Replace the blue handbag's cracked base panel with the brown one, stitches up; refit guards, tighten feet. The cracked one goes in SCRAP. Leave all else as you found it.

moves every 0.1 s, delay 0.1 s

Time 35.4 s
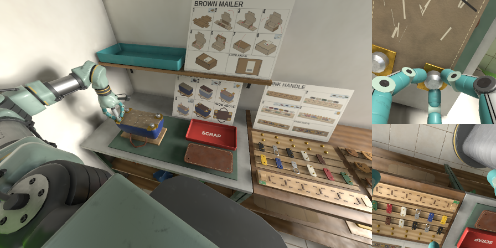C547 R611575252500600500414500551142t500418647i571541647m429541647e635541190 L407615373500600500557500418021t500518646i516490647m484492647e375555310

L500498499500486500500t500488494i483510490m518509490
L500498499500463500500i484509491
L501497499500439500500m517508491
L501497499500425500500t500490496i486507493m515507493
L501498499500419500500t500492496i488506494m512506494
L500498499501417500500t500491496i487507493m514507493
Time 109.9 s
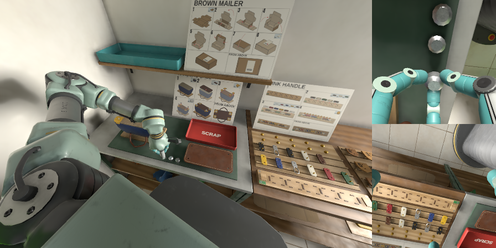C547 R611574251500600500414500551142t500418647i571541647m429541647e635540190 L467643333500600499536500407018t500517646i515491646m485491646e403553339

hold
Lt501492496i490505495m512506494
hold
hold
hold
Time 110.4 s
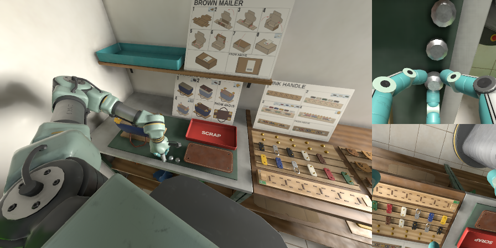C547 R611574251500600500414500551142t500418647i571541647m429541647e635540190 L467648333500600500536500407019t500517646i515490646m486490646e404557339

Lt500496498i495503498m506503497
Lt500500501i499500500m501500500
Lt500501500i501499500m499499500
Lt500503500i502499500m498499500
Lt500504499i503498499m497498499
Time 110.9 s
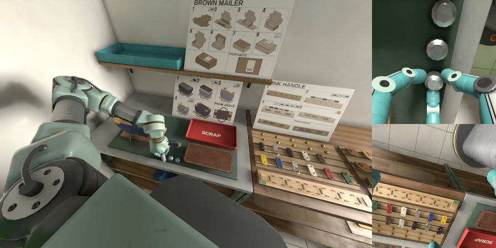C547 R611574251500600500414500551142t500418647i571541647m429541647e635540190 L467648333500600500536500407022t500519647i517489647m484489647e404557339

Lt500505500i504498500m495498500
hold
hold
L500498500
L500496500i501500500m499500500
L500488500t500502500i502500500m498500500
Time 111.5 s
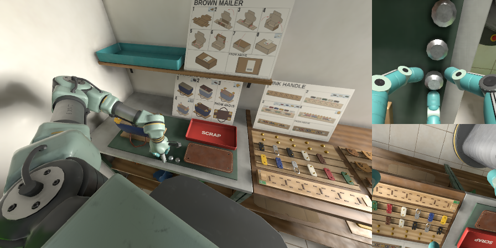C547 R611574251500600500414500551142t500418647i571541647m429541647e635540190 L467648333500600500536500407032t500524647i520487646m479487647e404557339

L500477499
L500460499
L499443498500501500500
L499428500500504500500
L499418501500509500500
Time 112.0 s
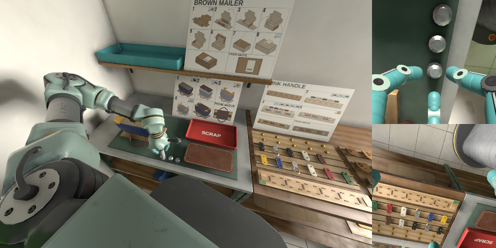C547 R611574251500600500414500551142t500418647i571541647m429541647e635540190 L467638333500600500536500407036t500526647i522487646m477487647e402553338

L497420512500514500500
L494430530500517500500
L490449552500518500500
L487470570500518500500e500485498
L484487579500518500500e508487504
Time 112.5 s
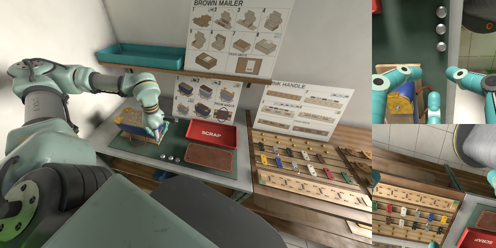C547 R611574252500600500414500551142t500418647i571541647m429541647e635540191 L466609341501600500520500402036t500526647i522487646m477487647e396542333

L483496582500518501500e513490509
L484499576501516501500
L487499564501514500500
L490499546501510500500
L494499526
